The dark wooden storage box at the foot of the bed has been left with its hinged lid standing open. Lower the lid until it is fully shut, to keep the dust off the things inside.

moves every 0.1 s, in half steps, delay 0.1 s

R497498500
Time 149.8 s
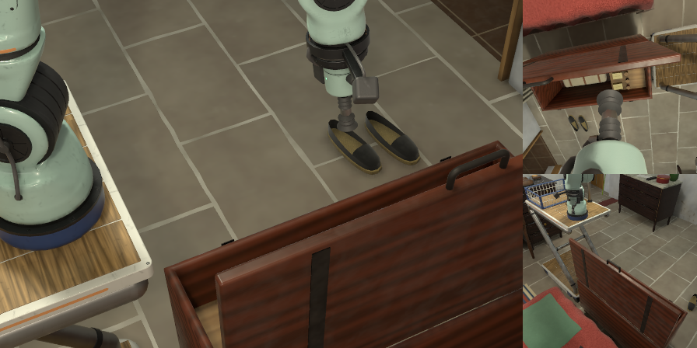C545 R514660435511599489412505453040e425571460

R498502501500504503500
R501508502498510504500
R502516503497518507500
R502524503498524511500
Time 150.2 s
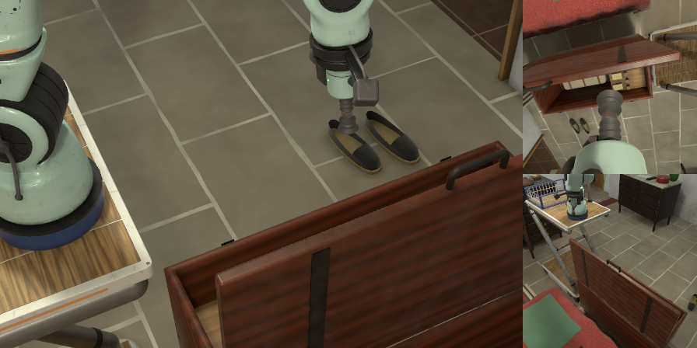C545 R514662435508599488409502458040e427571460

R505528504496528512500
R507532503495532513500
R508534504496534515500
R508536504496534515500
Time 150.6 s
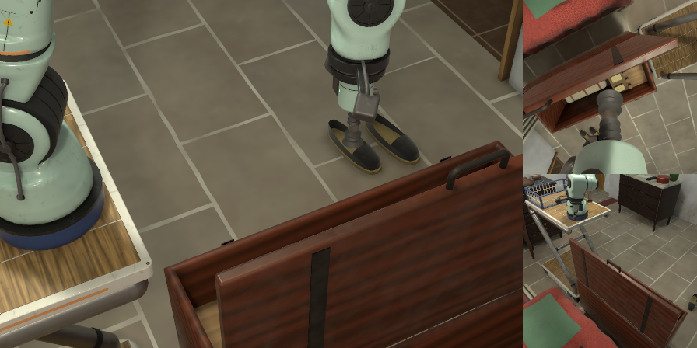C545 R516669436495599485402492479040e436574460

R507536503495532513500
R507534503495532513500
R508534504496534515500
R508536504496534515500
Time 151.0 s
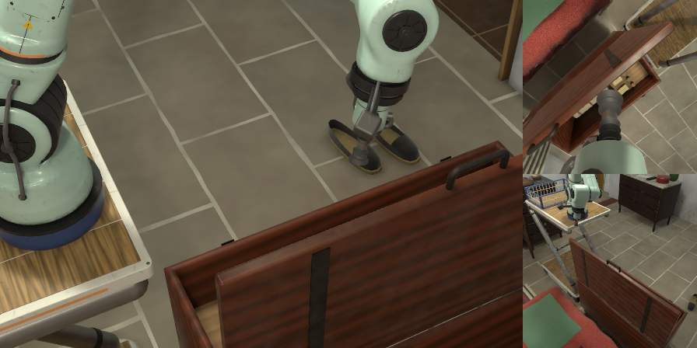C545 R518677437480597485402481505040e448578462

R509536503496534515500
R508536501496532515500
R507538503496532515500
R507538503494534516500
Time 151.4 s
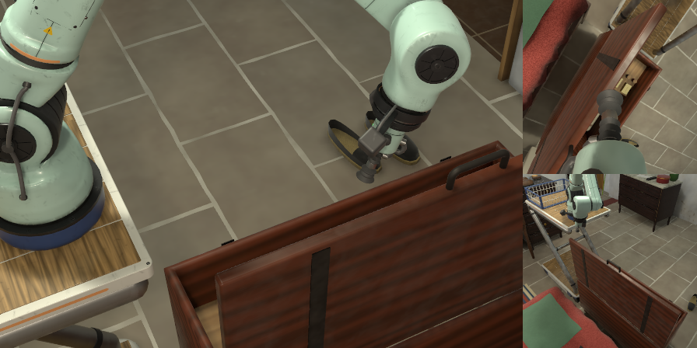C545 R520686438465593489410470530040e461585462

R508536501494534516500
R508536501496532515500
R507536503496532515500
R507536503494532516500
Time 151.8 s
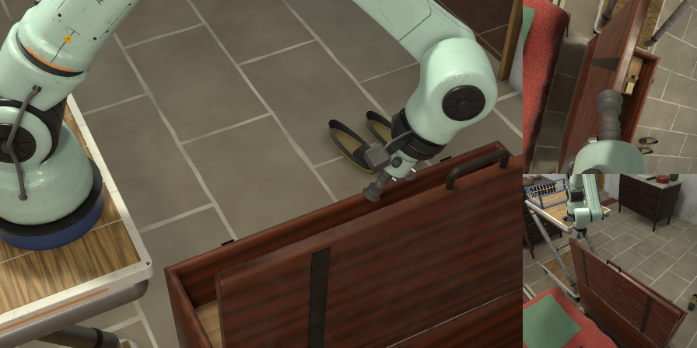C545 R523695438452588496425461553040e473594462

R507536503497532517500
R508536501497532517500
R508534501495532518500
R506534501495532518500
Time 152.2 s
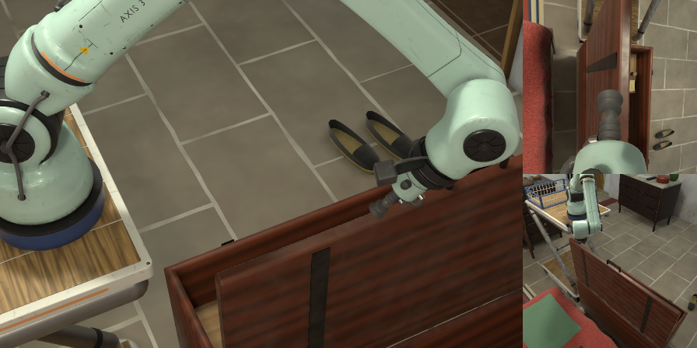C545 R525703438441580506446455571040e483604461

R506534501498532518500
R507534503498532518500
R507534503498532518500
R506534501498532518500
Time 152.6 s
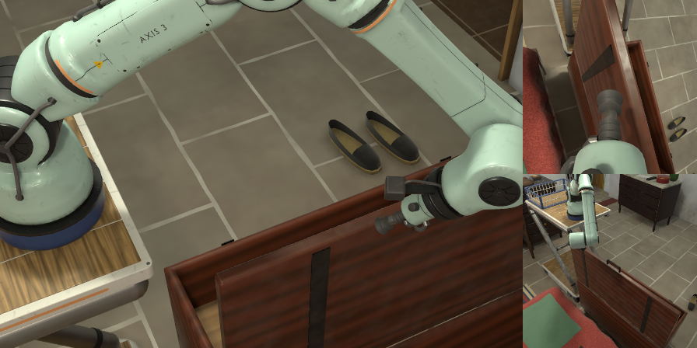C545 R527711439433572520472450582040e492615458

R504532502499530520500
R504530502498530521500
R503530500498530521500
R503530500499530520500
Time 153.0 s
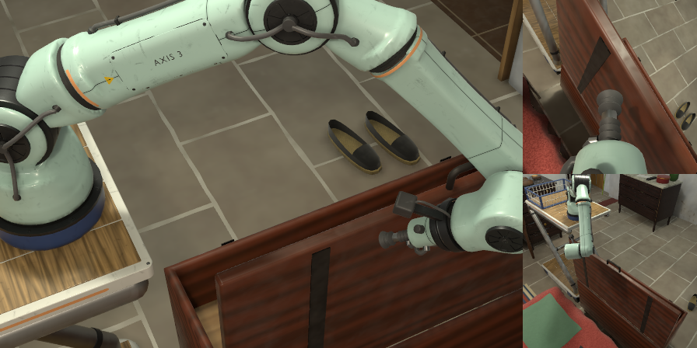C545 R529719439429561535500450586040e498627453

R503528500500530522500
R504526502499530523500
R501524502499528523500
R501524502500528524500
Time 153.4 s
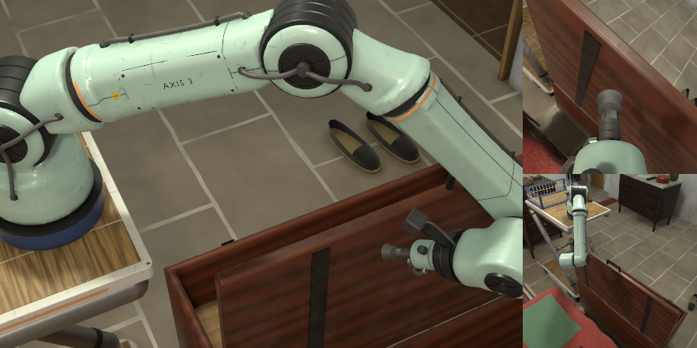C545 R530726439429549551527452584040e503638447

R501522502501528526500
R500520503501528526500
R498520504503526525500
R498518504503526525500e497534451
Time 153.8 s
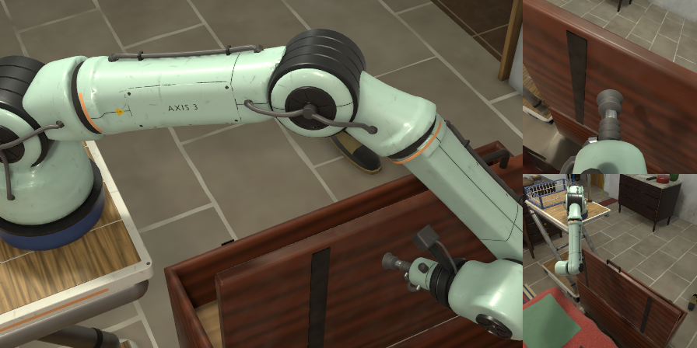C545 R531731439433535566553460575040e505648441

R499516506501524526500e490530436
R498514504502524528500e487530436
R498512504503524529500e486532439
R498512504503522529500e485532440
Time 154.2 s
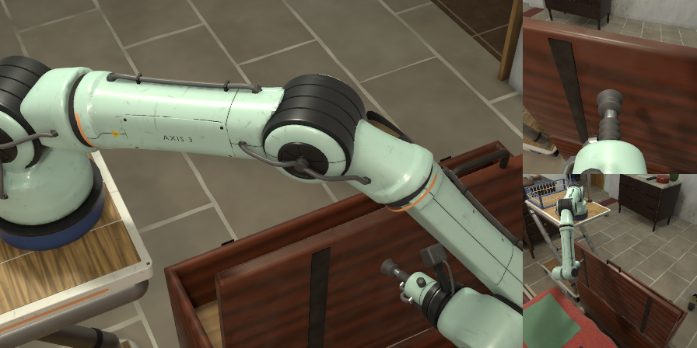C545 R531735440441520578573472562040e503655429

R496510505503520529500e484530445
R495508506506520530500e483530451
R495504506505518528500e484526455
R495502506504514524500e484522460
